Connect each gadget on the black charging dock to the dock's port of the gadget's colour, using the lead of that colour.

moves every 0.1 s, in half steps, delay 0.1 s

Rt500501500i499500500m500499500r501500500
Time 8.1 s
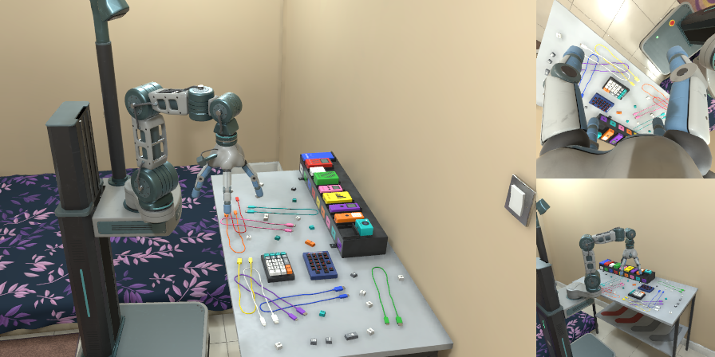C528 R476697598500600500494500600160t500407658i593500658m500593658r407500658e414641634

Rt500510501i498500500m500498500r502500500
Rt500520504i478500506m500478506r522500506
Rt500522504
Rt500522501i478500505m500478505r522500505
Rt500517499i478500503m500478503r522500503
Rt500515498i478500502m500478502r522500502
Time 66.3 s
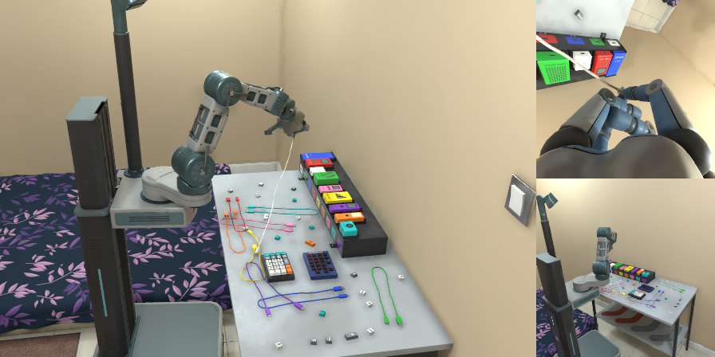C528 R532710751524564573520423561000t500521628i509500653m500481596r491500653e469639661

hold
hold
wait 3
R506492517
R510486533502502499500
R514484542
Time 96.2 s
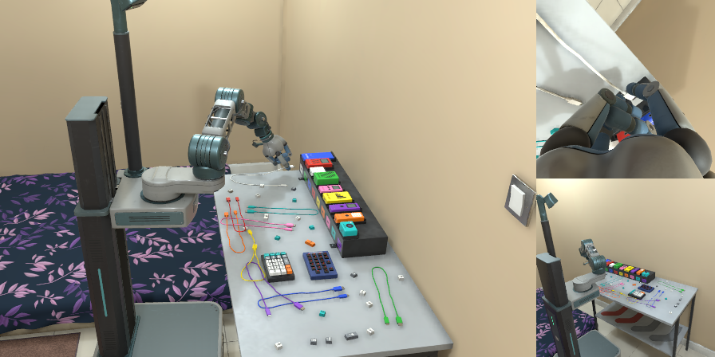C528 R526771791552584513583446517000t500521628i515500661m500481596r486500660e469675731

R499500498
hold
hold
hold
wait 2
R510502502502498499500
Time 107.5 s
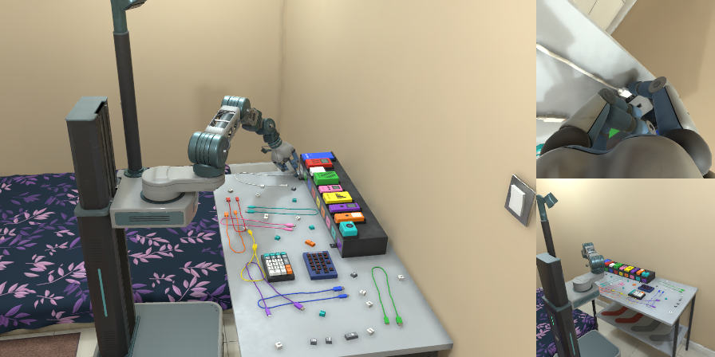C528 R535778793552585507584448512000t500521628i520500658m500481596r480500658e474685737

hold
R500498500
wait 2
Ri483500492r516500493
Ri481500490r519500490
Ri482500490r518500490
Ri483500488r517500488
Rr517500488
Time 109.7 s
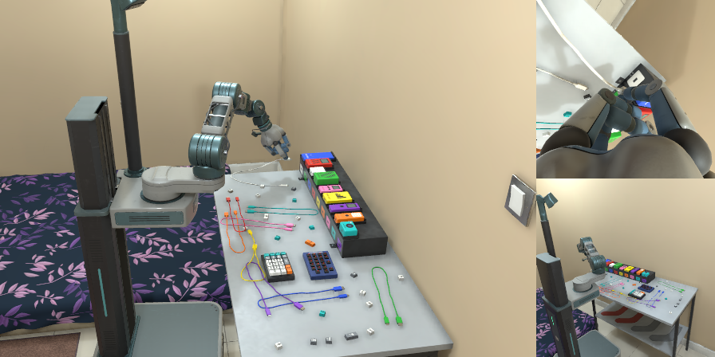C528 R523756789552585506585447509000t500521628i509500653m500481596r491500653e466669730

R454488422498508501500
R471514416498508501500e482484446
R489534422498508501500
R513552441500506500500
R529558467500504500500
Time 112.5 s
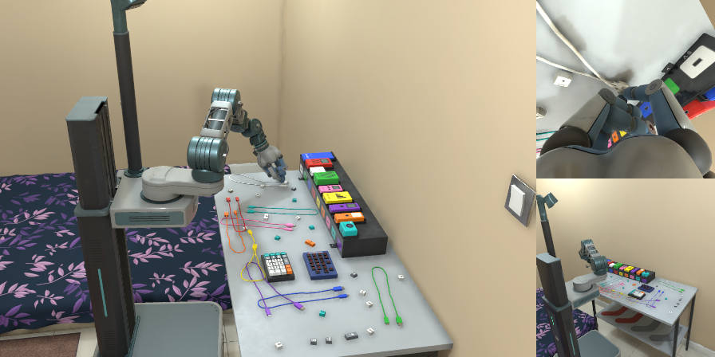C528 R521775767552585490584448484000t500521628i509500653m500481596r491500653e466674726

hold
hold
hold
Ri508500500r492500500
hold
Ri508500500r492500500
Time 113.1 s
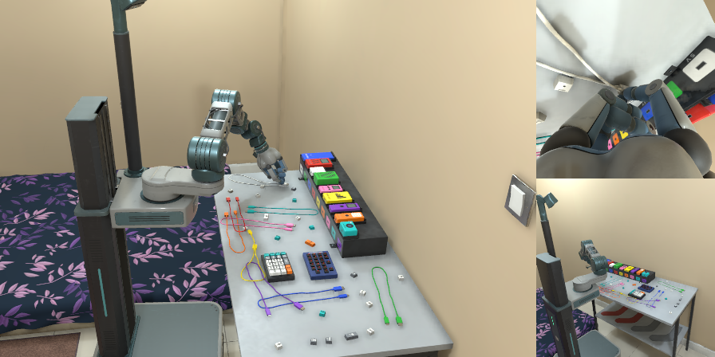C528 R521776767551585490584448485000t500521628i509500652m500481596r490500652e466675726

Ri512500502r488500502
Ri507500503r494500503
Ri504500504r497500504
Ri499500503r501500503
Ri499500502
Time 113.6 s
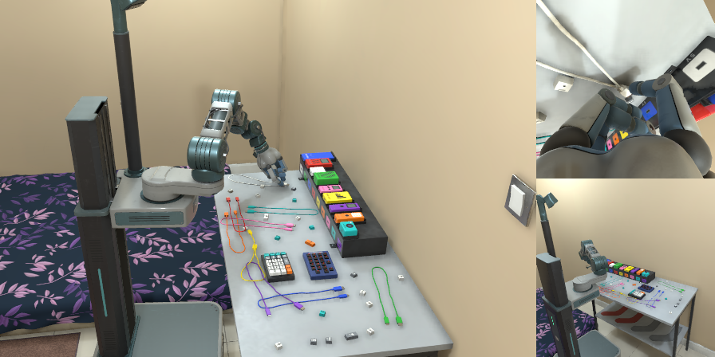C528 R521776767551585490584448485000t500521628i521500656m500481596r479500656e466675726

Rr501500501
Ri500500501
hold
hold
Rr496500500
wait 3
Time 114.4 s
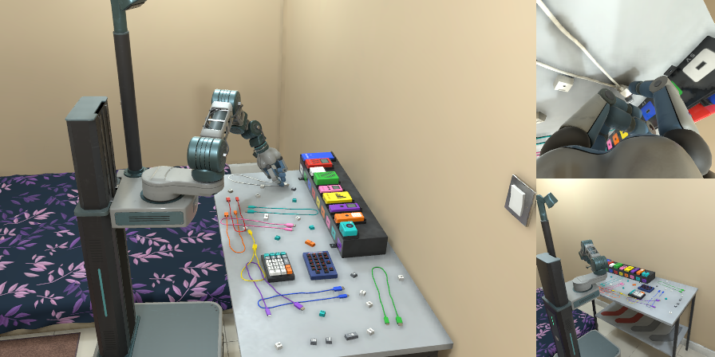C528 R521776767551585490584448485000t500521628i520500657m500481596r477500657e466675726

hold
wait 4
R499502503500514500500
R499506507500530500500
R500508509500536500500
R499508507500534500500
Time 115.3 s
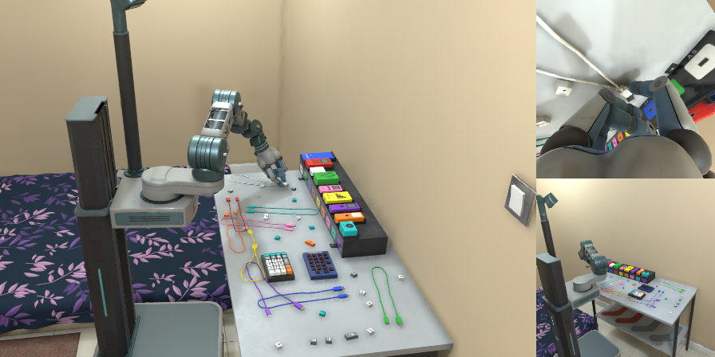C528 R520777768550585483581448473000t500521628i520500657m500481596r476500657e466678732

R498506505499534498500
R499506507499530498500
R498504505500518500500
hold
R499498498500502500500
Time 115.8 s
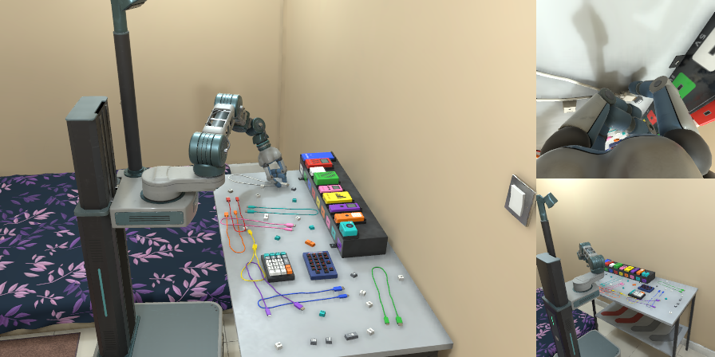C528 R520778769544585472572447455000t500521628i520500657m500481596r476500657e467683738

hold
hold
Ri492500500r508500500
hold
Ri492500500r508500500
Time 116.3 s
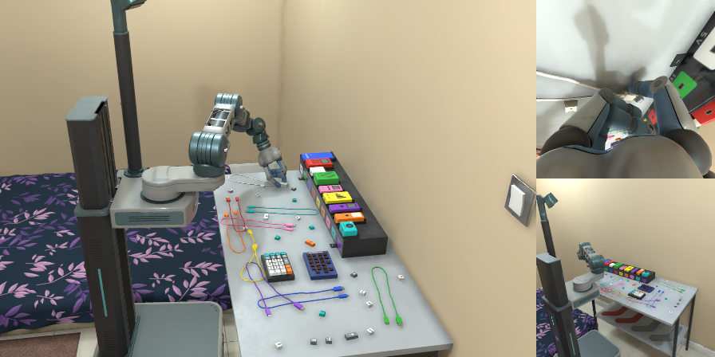C528 R520778769544585472572447454000t500521628i518500658m500481596r479500658e467683739

Ri494500500r509500500
Ri491500499r509500500
Ri491500499
Ri489500497r509500499
Ri485500494r511500497
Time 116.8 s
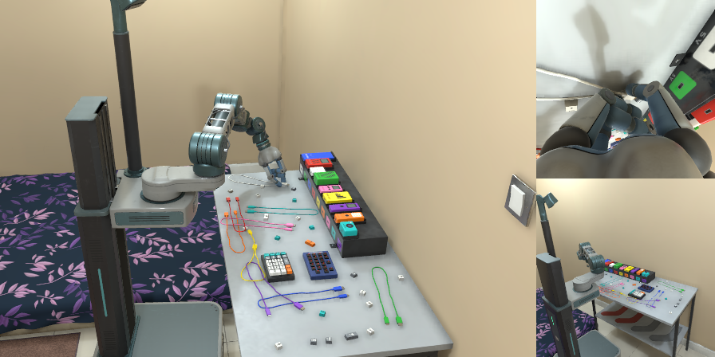C528 R520778769544585472572447454000t500521628i514500660m500481596r483500660e467682739

Ri483500491
R504504498i485500492
hold
hold
Ri505500501r493500500
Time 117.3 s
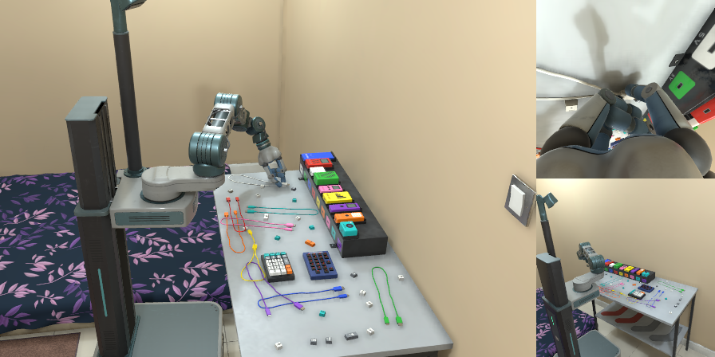C528 R520777769544585472572447455000t500521628i512500660m500481596r482500662e467682739

Ri509500501r491500500
Ri509500500
Ri507500500r491500499
Ri501500500r492500499
Ri497500500r492500499
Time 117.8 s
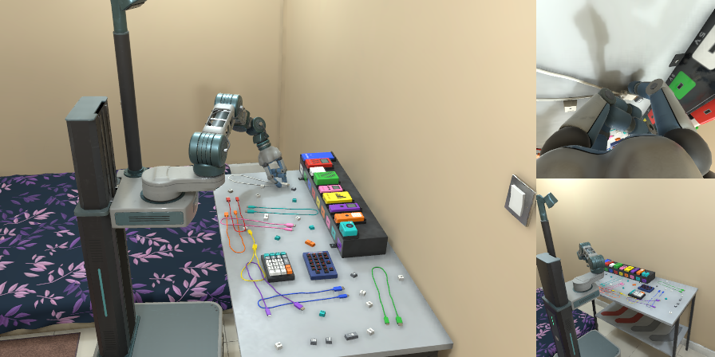C528 R520778769544585471572447455000t500521628i520500660m500481596r476500660e467683739

Ri493500500r497500498
Ri491500499r506500497
Ri491500500r509500498
Ri493500499
Ri497500500
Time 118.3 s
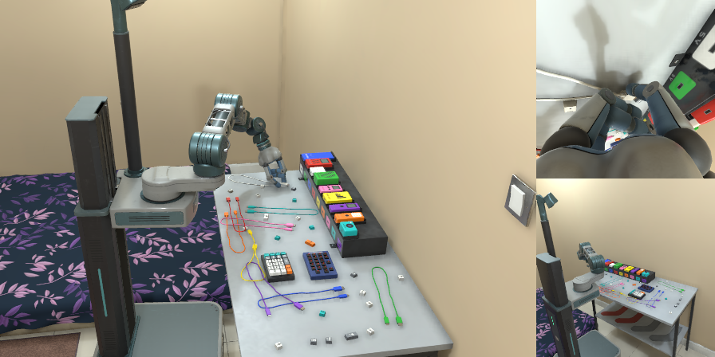C528 R520778769544585472572447454000t500521628i512500660m500481596r477500658e467683739

Ri502500500r503500500
R499502498500498500500i509500500r504500499
R500502496500488500500r505500499
R500502496500478500500i509500500r506500498e496492477
R500500496500476500500i509500501r502500499
